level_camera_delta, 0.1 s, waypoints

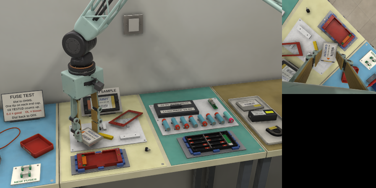R -200 705 1030, -1 100 0, -69 -1 -72, 65. Base. Camera 768, 0 48 88, 100 1 0

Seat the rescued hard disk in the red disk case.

R521500466499456499496 B500500501
